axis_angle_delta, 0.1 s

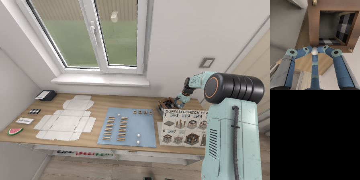R 560 -142 148, 1 0 -100, 100 -8 1, 17, tips 0 -17 146, 14 8 146, -14 8 147. Base. Camera 54 215 790, 73 5 -69, 6 -100 0

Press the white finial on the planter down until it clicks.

position: 0.0 0.0 -0.2; gripper: 0.2; thumb: 0.0 0.6 -0.3; index: -0.7 -0.4 -0.4; middle: 0.7 -0.5 -0.4
base: 0.0 0.0 0.0
